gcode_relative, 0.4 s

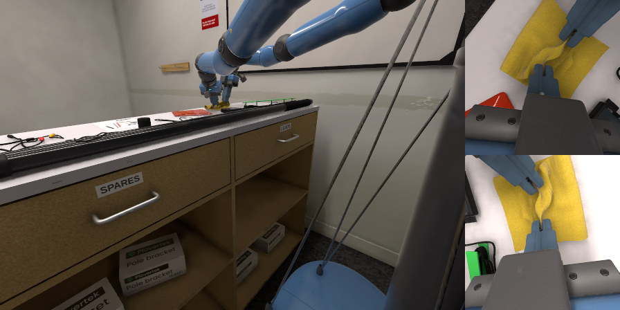R 748 -241 942, 3 31 -95, 100 -6 1, 3. L 747 -170 929, 30 -52 -80, -89 -45 -5, 3. Camera -40 567 1041, 64 -69 -34, -74 -67 -2

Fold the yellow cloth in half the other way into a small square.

T1 G91 G1 X-14.0 Y17.4 Z20.2 A0.2 B4.4 C-0.1 S0.0
T2 G91 G1 X-1.2 Y-0.2 Z-7.3 A-0.8 B1.0 C-0.1 S0.0
